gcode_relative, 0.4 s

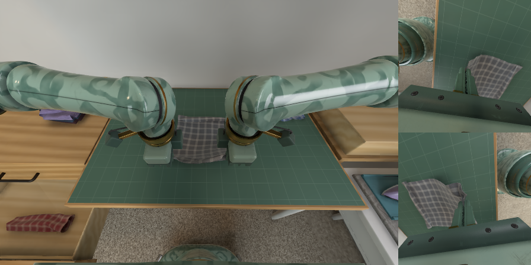R 380 -84 926, 12 1 -99, -99 0 -12, 2. L 377 82 924, 11 0 -99, 99 0 11, 2. Base. Head 0 52. Camera 178 0 1282, 62 0 -78, 0 -100 0

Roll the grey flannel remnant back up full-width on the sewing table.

T1 G91 G1 X26.8 Y0.0 Z27.7 A0.1 B-3.6 C0.0 S1.3
T2 G91 G1 X27.0 Y-0.1 Z27.5 A0.0 B-3.7 C0.0 S0.5
